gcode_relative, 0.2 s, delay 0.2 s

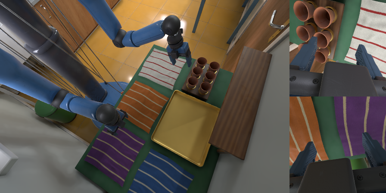R 428 -170 81, 0 0 -100, 0 -100 0, 94. L 574 265 173, 37 0 -93, -93 0 -37, 79. Base. Camera 656 -197 796, -25 30 -92, 87 48 -8

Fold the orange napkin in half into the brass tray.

T1 G91 G1 X-0.5 Y0.2 Z-16.5
T2 G91 G1 X0.4 Y0.3 Z-16.7
